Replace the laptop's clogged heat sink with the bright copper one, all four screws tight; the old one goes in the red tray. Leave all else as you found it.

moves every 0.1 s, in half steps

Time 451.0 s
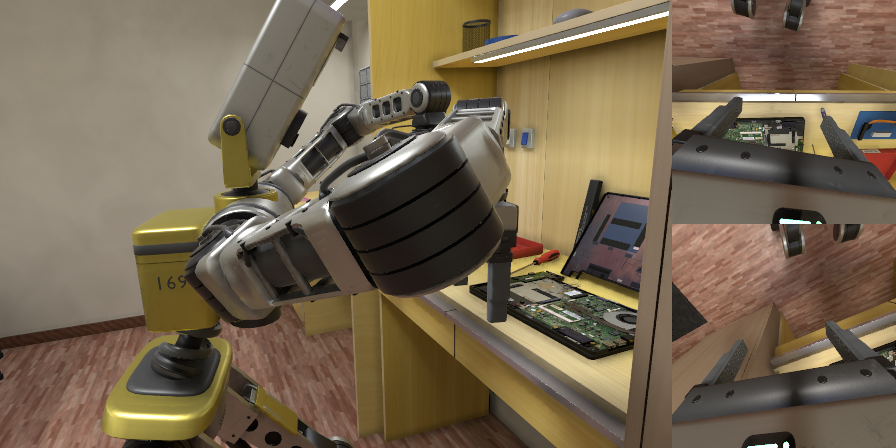C513 R543555380500600500493500600110e513512316 L546542463500600500493500600110e508499523

hold
R500494500 L500494500
R500482500e500482500 L500482500e500482500
R500466500e500464500 L500466500e500464500
R500454500e500456500 L500454500e500456500
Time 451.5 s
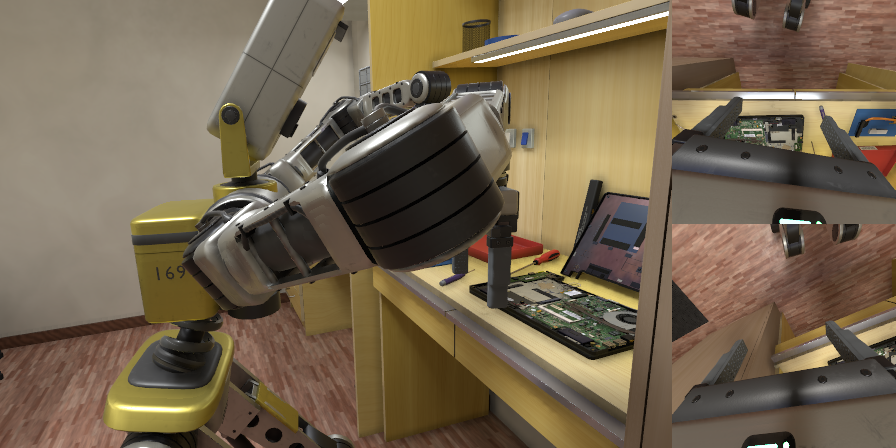C513 R543549380500600500493500600110e513508316 L546537463500600500493500600110e508494523

R500448500e500456502 L500448500e498456498
R500454500e500460502 L500454500e500460498
R500462500e500462500 L500462500e500462500
R500466500e500462500 L500466500e500462500
R500466500e500464500 L500466500e500462500
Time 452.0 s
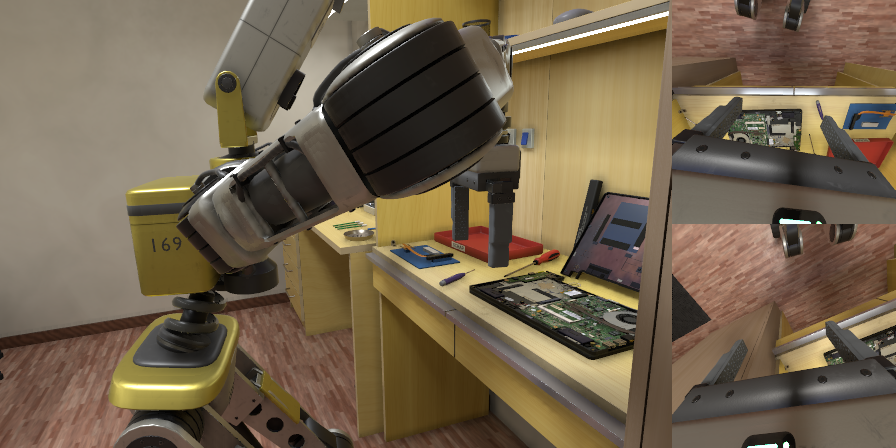C513 R543538380500600500493500600110e513497316 L546525463500600500493500600110e508483523

R500474500e500466498 L500474500e502466502
Le502480502
L500500500
hold
R500498500
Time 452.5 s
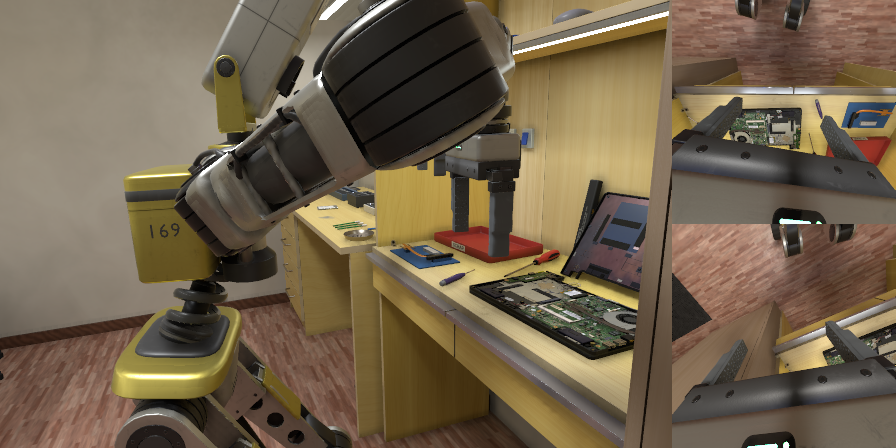C513 R543536380500600500493500600110e513492316 L546523463500600500493500600110e508479523

hold
hold
B498500505
B495500513
B492500522
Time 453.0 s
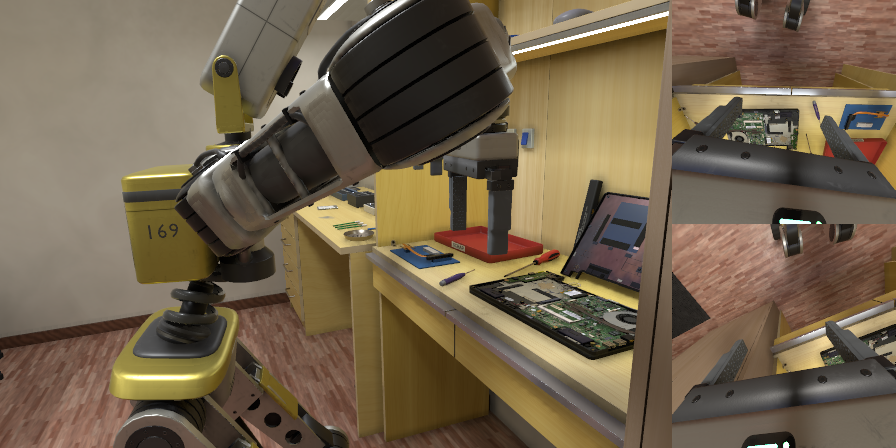C513 R543535382500600500491500600110e514492317 L545523464500600500491500600110e506479524

B488500530
B485499539
L498500502 B483499546
R500500502 B480499553
B478499559
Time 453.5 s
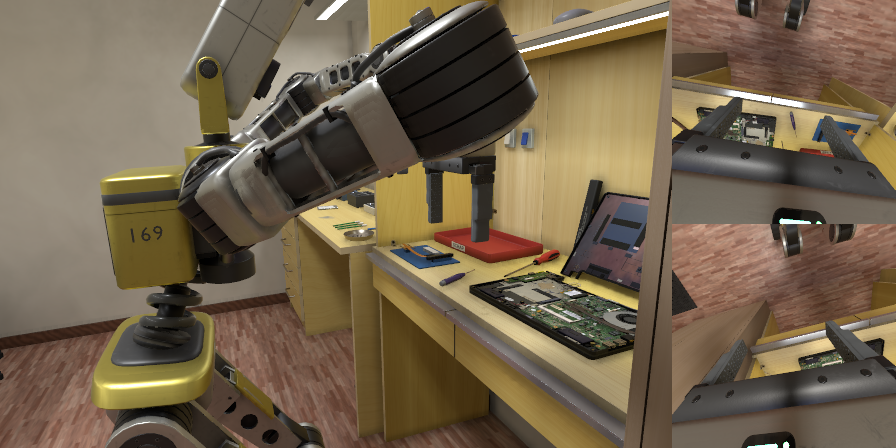C513 R540535395500600500475500597110e522492326 L529523477500600500476500597110e481479530

B476499565
L500498500 B474498569
B472498573
L498498500 B471498577
B470498579
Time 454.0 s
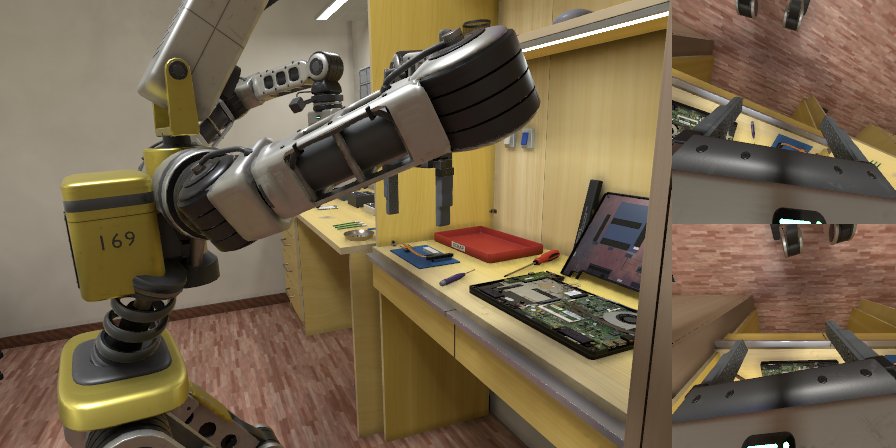C513 R529535419500600500447500585110e531492346 L493523494500600500448500585110e437479531

B470498580
R500500500 B470498580
B470497580
B470497579
B471498576
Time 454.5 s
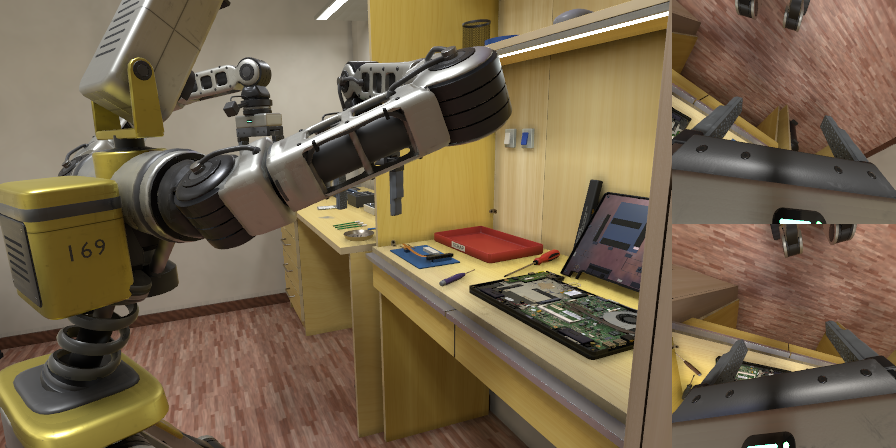C513 R513535437500600500426500567110e536492370 L458523499500600500426500567110e389479517

B473499572
B475499568
B477498563
B478498557
B481499551
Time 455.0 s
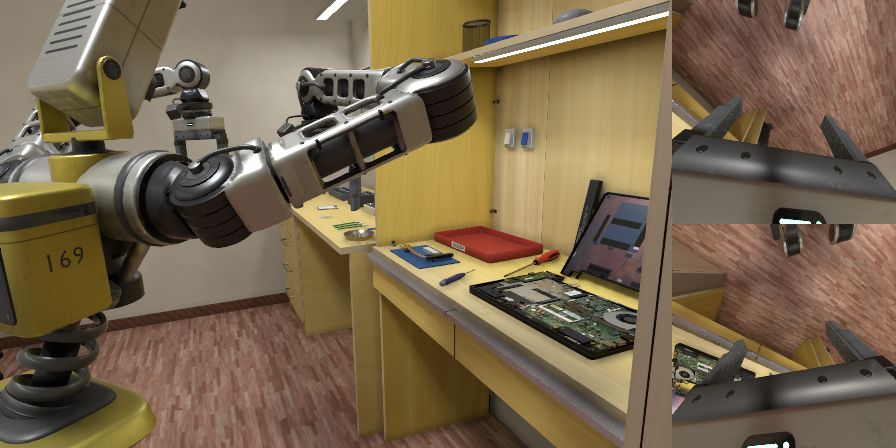C513 R495535449500600500411500546110e533492390 L425523495500600500411500547110e354479495

B484500544
R502500500 B487500536
L502500500 B489500528
B492500520
L502500500 B496500511
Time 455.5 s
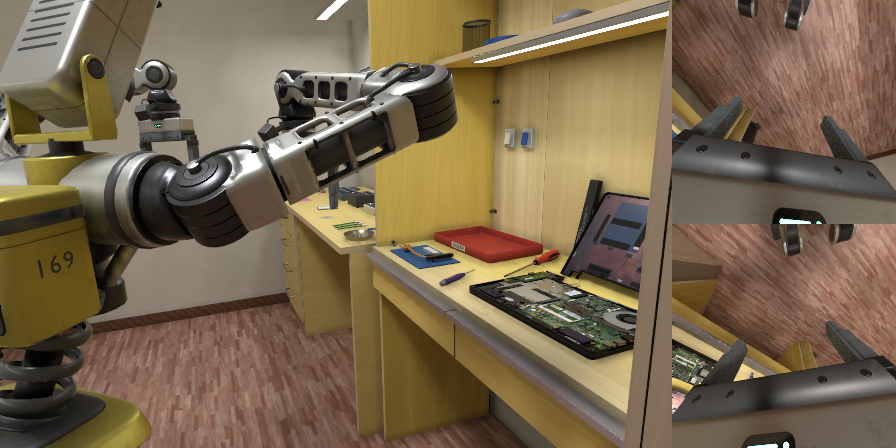C513 R484535454500600500406500534110e530492399 L410522490500600500406500535110e339479481

R502500498
R502500498 L502502500
hold
L500500500
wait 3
R496500499500502502500
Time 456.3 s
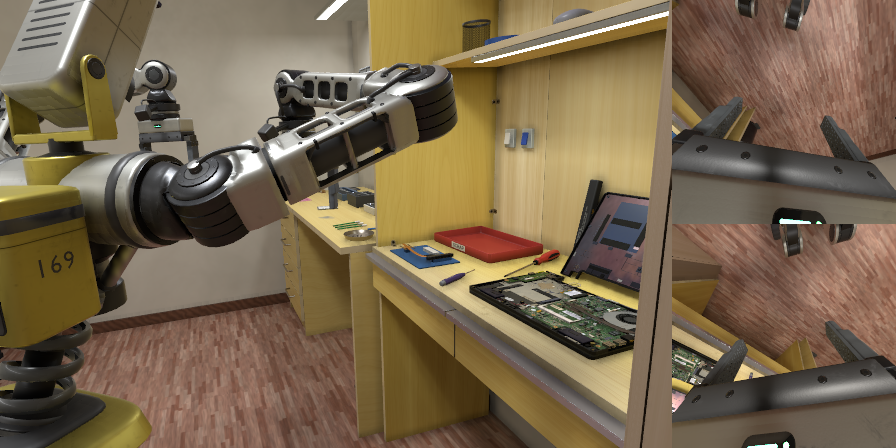C513 R484535454500600500406500534110e530492400 L409523490500600500406500534110e339479480

R492502498499502506500
R484502497499504512500
R479502495499508516500
R471502494497512522500
R463500492496514528500
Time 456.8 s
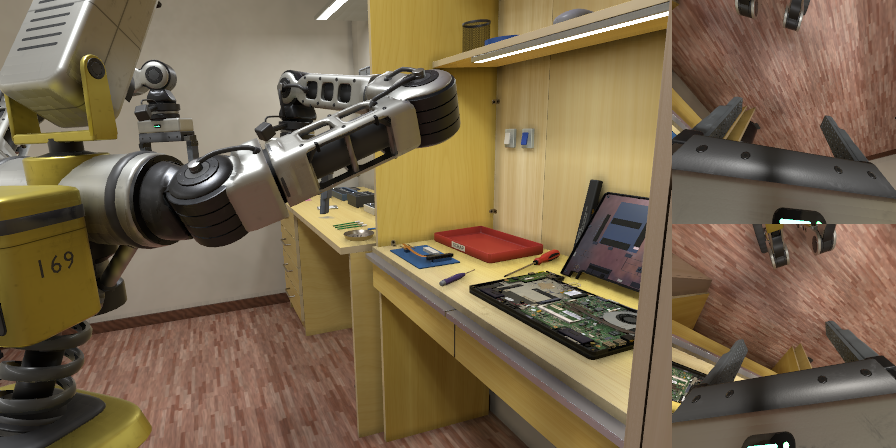C513 R479536453487599499409489540110e531494398 L409523490500600500406500534110e339479480

R457496491493516531500
R453490490492520535500
R447484490489524541500
R445478490486528546500
R445468490481530549500
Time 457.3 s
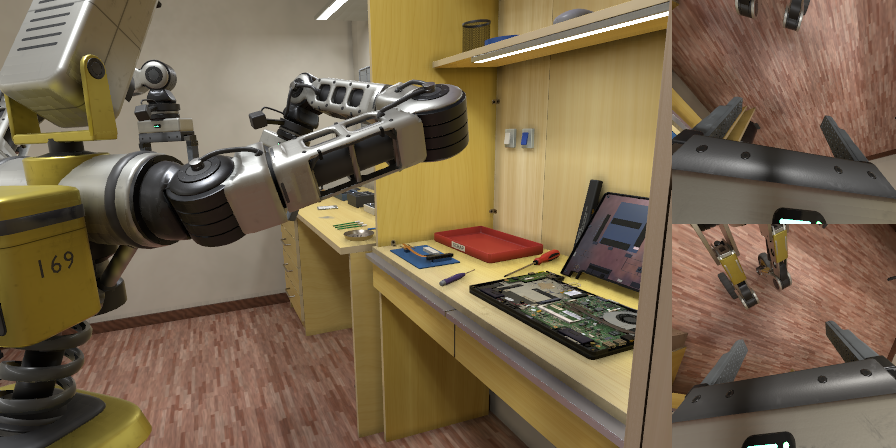C513 R465532450452588497429463560110e533499395 L409523490500600500406500534110e339479480

R445458490476532552500
R448448493472534555500
R454438494465536556500
R464428498459536558500e509532475
R474418505454536562500e508532475
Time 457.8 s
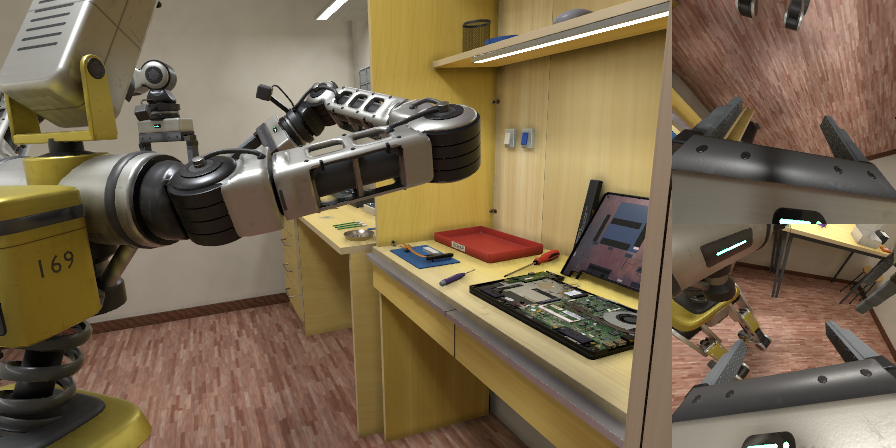C513 R452517448414551499476461589110e536506389 L409523490500600500406500534110e339479480

R488414510447536564500e506532471
R501410515441536565500e505530466
R518408522436534568500e504530462
R536408530431530571500
R555414539429526572500
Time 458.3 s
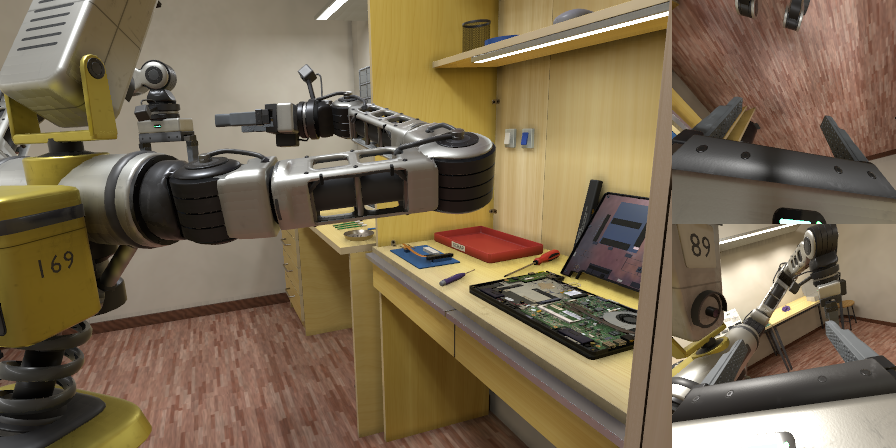C513 R454492453402494518517517597110e537514380 L409523490500600500406500534110e339479480

R570424544426524576500
R584438547422522577500
R596454550421518581500
R605470552422514583500
R612490549422510585500
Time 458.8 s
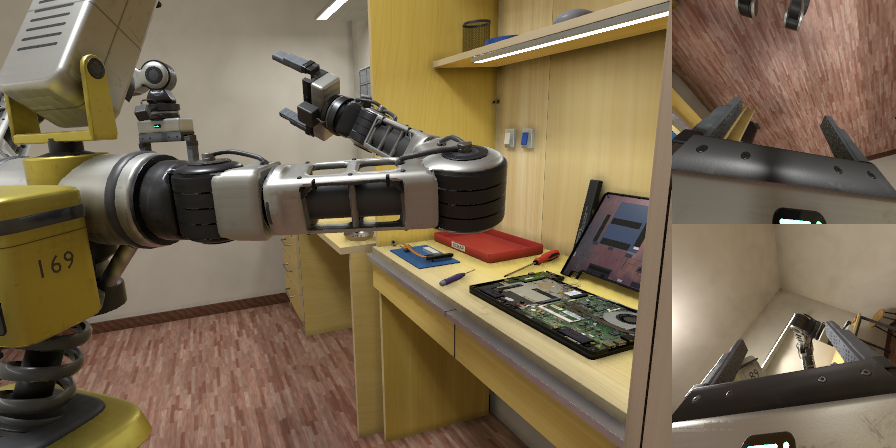C513 R478477467430456556491584554110e536517368 L409523490500600500406500534110e339479480

R613510545423508590500
R608530538425506592500
R603548533427506592500e487490456 Le500502500
R595562525426506594500
R596590519417508607500
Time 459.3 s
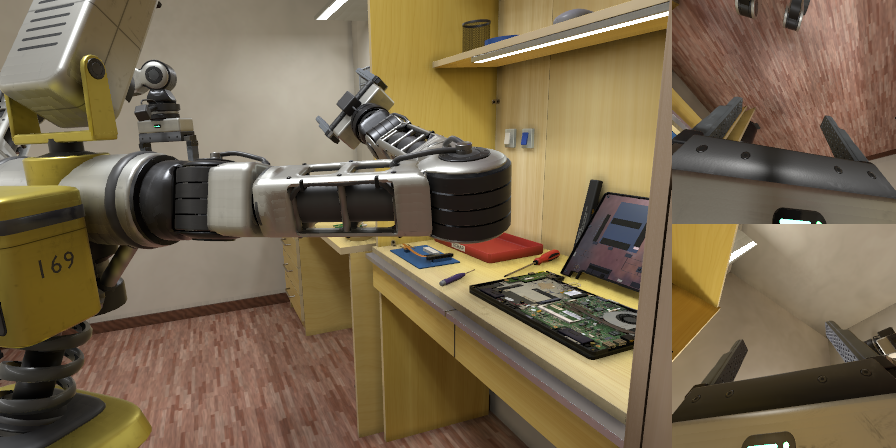C513 R507486477471467590422563498110e532516356 L409523490500600500406500534110e339479480

R577604503420512601500
R557614490423514592500e481474465 Le502500500
R540618476426516578500e484476472
R527612463430516556500e487488477
R519600453436516539500e490496481
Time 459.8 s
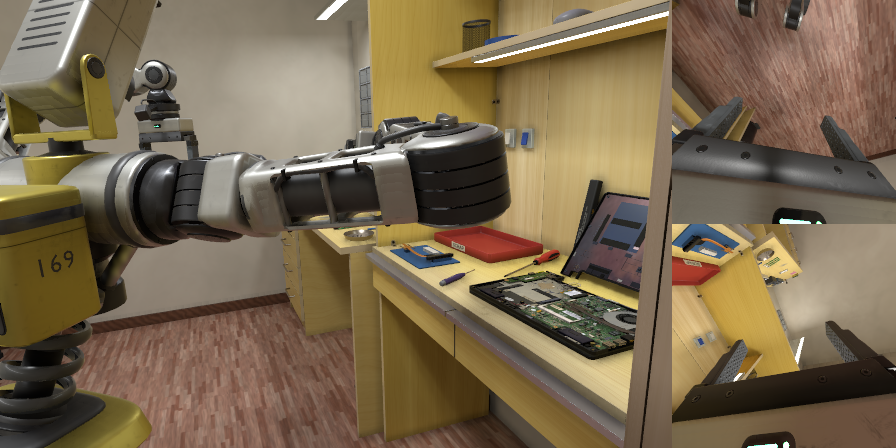C513 R521514473491518598401486494110e528510347 L409523490500600500406500534110e339479480

R515592448441514526500e493502486
R517582442447512517500e494510489
R518574438450512512500e496512491
R516566436451512508500e497508493
R517560434454510504500e499514496
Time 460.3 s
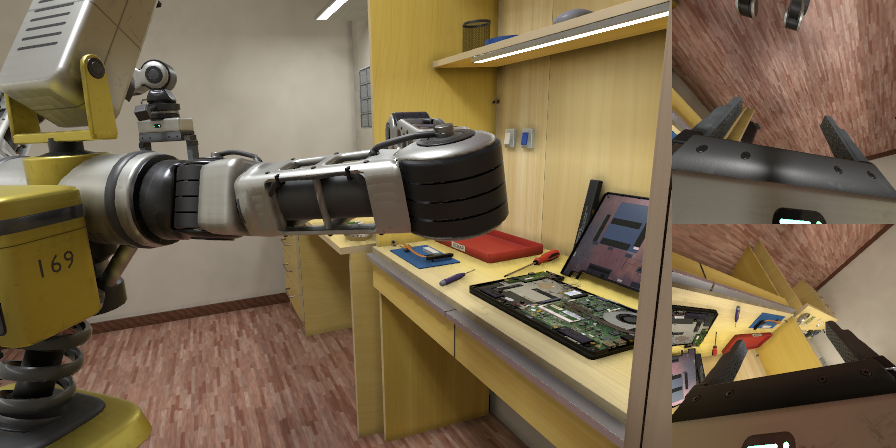C513 R526538456495567574407469522110e526512344 L409523490500600500406500534110e339479480

R515552432456510503500e499516496
R515544430458510503500e499514496
R513540431458510503500e500510498
R511532433463510502500e500510500
R508526434465510502500e500514498
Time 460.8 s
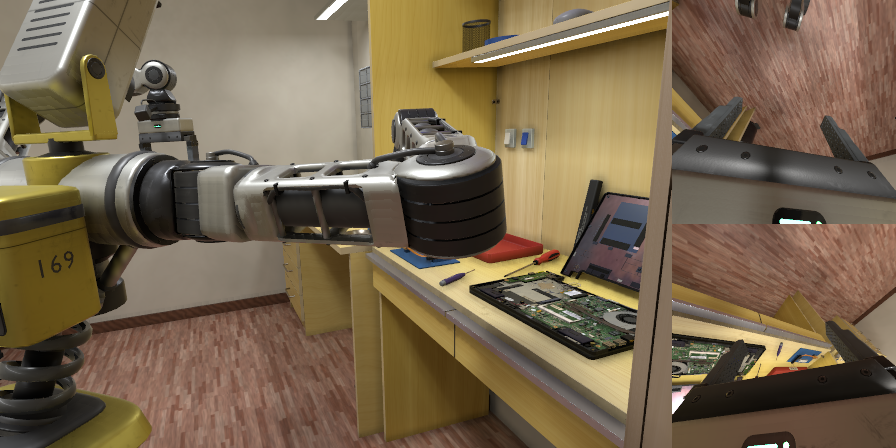C513 R530550437499590544411479541110e525516342 L409523490500600500406500534110e339479480

R507522438467510501500e502514500
R509518442469510501500e503512503
R506512446471508502500e503508503
R505510450475508501500e500506498
R504506456477506501500e500506500
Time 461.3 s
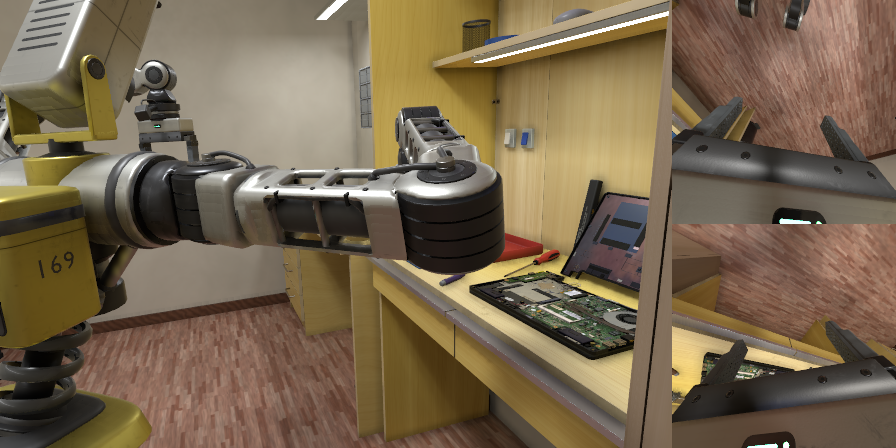C513 R532555421500598518416491553110e525518342 L409523490500600500406500534110e339479480

R502504462479506502500e502510502 Le500502502
R503502468484506500500e501508504
R502502472486504499500e500504500
R501502478488504499500e500504500
R501500484492502500500e500504500
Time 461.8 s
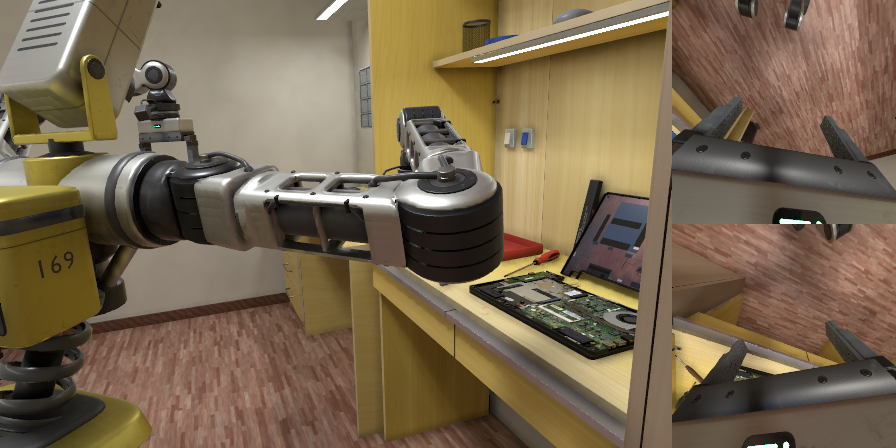C513 R532555412500600502419499558110e525520342 L409523490500600500406500534110e339479481

R500500490496502501500
hold
R500500498498500500500
hold
hold
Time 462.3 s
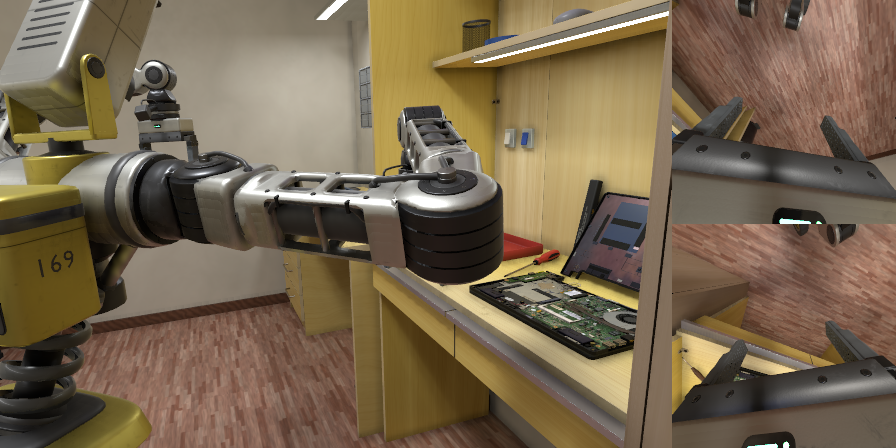C513 R532555411500600500419500559110e525520342 L409523490500600500406500534110e339479481

hold
L502502500500502500500
L504504501500508502500
L510510502502516502500
L516516503503524505500
L522520503503532507500
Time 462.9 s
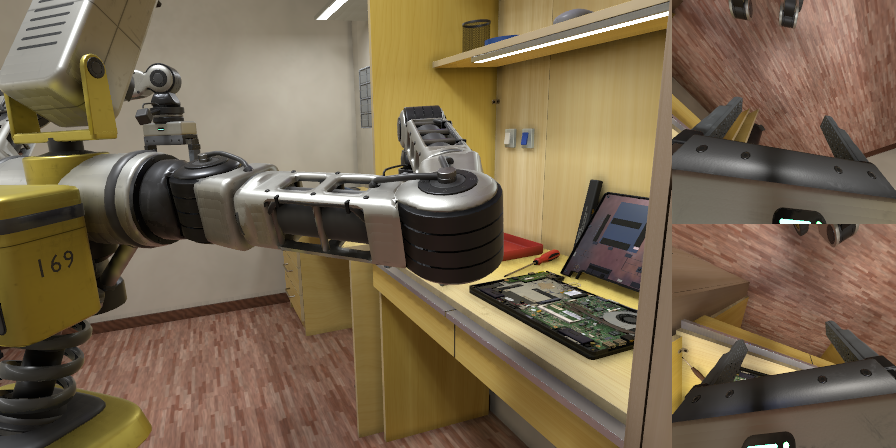C513 R532555411500600500419500559110e525520342 L411525491498600501411498545110e341480482

L526526502501540506500
L533532501500548508500
L537538500502556509500
L544542497500562508500
L548546494498568510500
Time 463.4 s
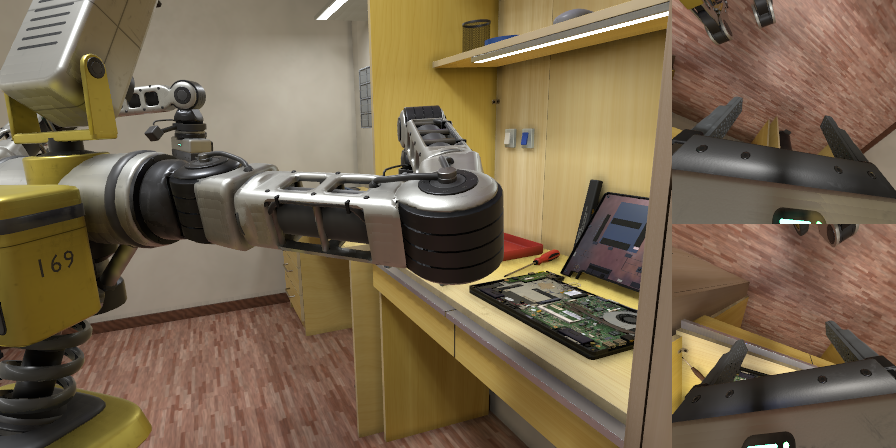C513 R532555411500600500419500559110e525520342 L419533491492600504438492578110e354484487

L552550489498574510500e564540518
L555554481496580509500e564550518
L559556476494582509500e567550513
L560556470492584508500e570552507
L561556462492586507500e567556502
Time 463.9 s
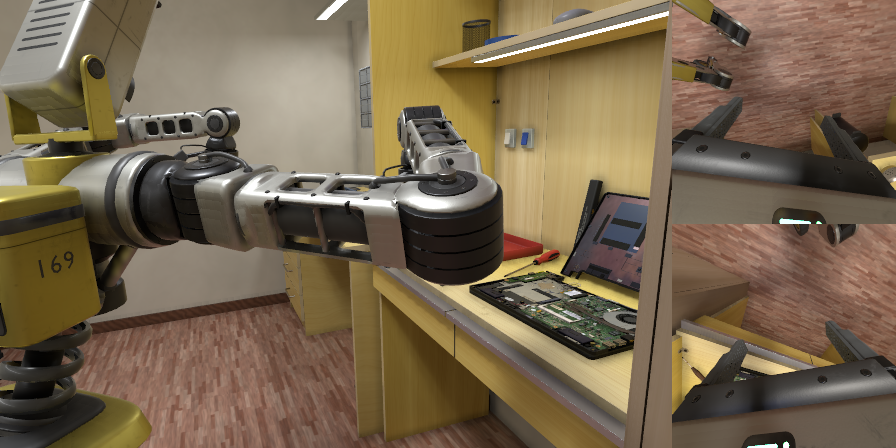C513 R532555411500600500419500559110e525521342 L436549485486599508516494599110e372497490

L563556456491586504500e564558498
L562554450489586504500e561558493
L559550443489586504500e562562487
L556546439489582502500e559560482
L553542438490578500500e554558479
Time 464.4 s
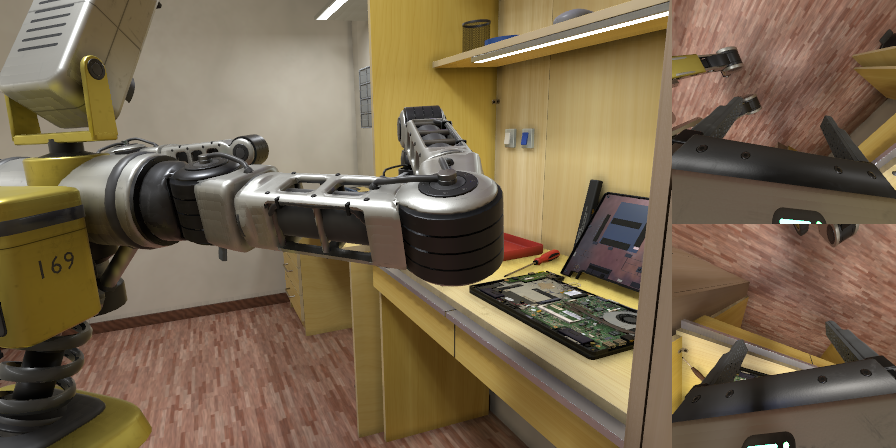C513 R532555411500600500419500559110e525521342 L453563470489599508583504556110e390514487

Re500500500 L551536437490572498500e546554475
L546530438491568496500e545550473
L540524439491562496500e534546475
L535520444493554496500e530542474
L532516450493548494500e528532475
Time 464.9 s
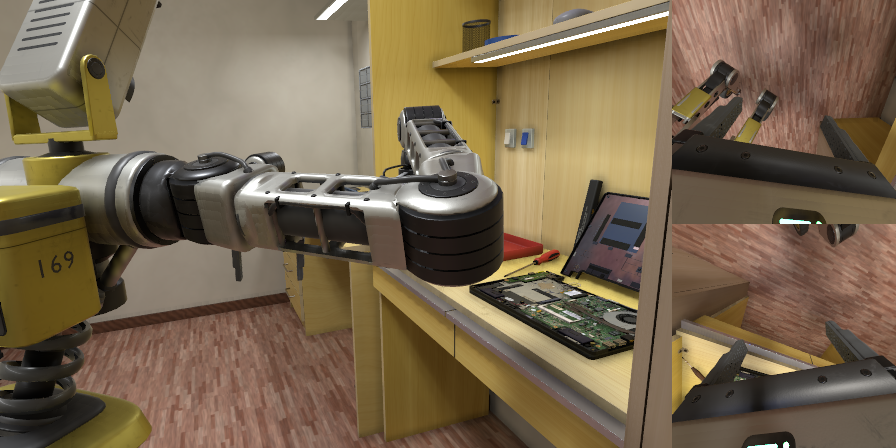C513 R532555411500600500419500559110e525521342 L465571454496600504600504497110e402527480

L526512457495540495500e521530478
L520508465497532497500e519524480
L514506472497526497500e514516485
L511504480497518497500e508512490
L506502489
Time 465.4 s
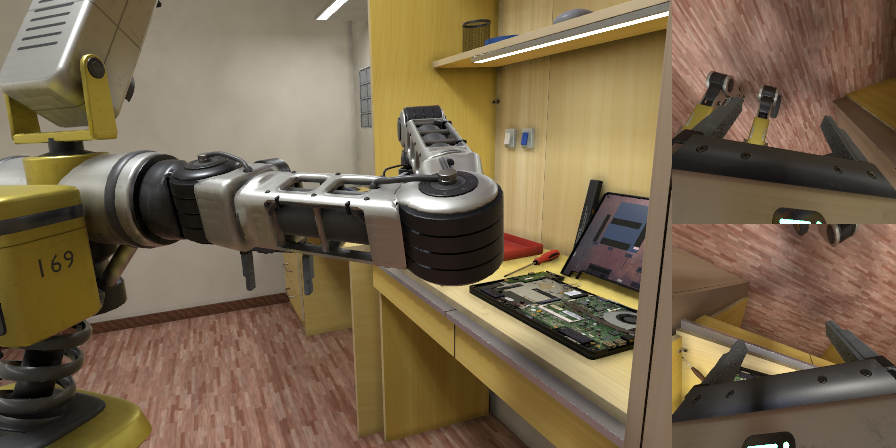C513 R532555411500600500419500559110e525521342 L470574445500600500595500468110e407533475

hold
L500498500500500500500
hold
hold
B501500499
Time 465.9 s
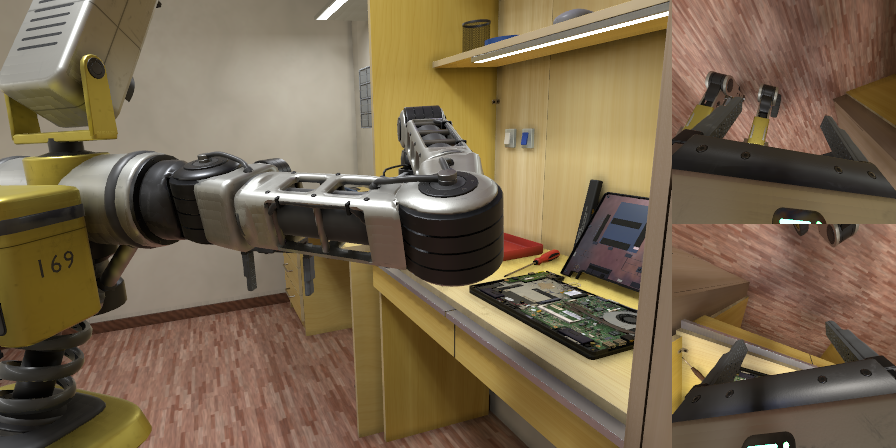C513 R532555411500600500419500559110e525521342 L471573444500600500594500467110e407533475

B505500497
B512500493
L500502502 B520500489
B528500484
B535499480
